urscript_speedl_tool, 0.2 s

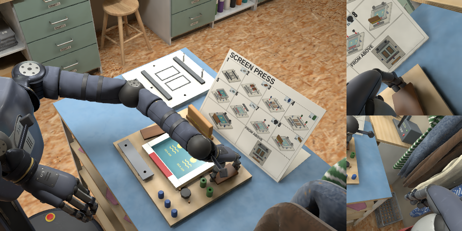R -237 734 425, 0 100 0, 99 0 -15, 96, tips 15 -12 123, 21 106 124, 4 106 125, -13 107 122, -28 104 102. L 180 1044 723, 1 100 1, -85 2 -52, 86, tips 15 4 125, 24 -97 125, 7 -97 125, -10 -40 64, -21 -39 57. Base. Camera 1933, 0 72 69, 100 0 0

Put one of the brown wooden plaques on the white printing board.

speedl(in_tool([0.000, 0.000, 0.000, 0.00, 0.00, 0.00]), a=5) # right
rq_move(0) # right
set_thumb([0.000, 0.000, 0.000]) # right
set_index([0.000, 0.000, 0.000]) # right
set_middle([0.000, 0.000, 0.000]) # right
set_ring([0.000, 0.000, 0.000]) # right
set_little([0.000, 0.000, 0.000]) # right
speedl(in_tool([0.000, 0.000, -0.003, 0.00, 0.00, 0.00]), a=5) # left
rq_move(67) # left
set_thumb([0.000, 0.000, 0.000]) # left
set_index([0.000, 0.005, 0.000]) # left
set_middle([0.000, 0.008, 0.002]) # left
set_ring([0.000, 0.000, -0.013]) # left
set_little([0.002, -0.005, -0.008]) # left
set_base([0.000, 0.000, 0.00])
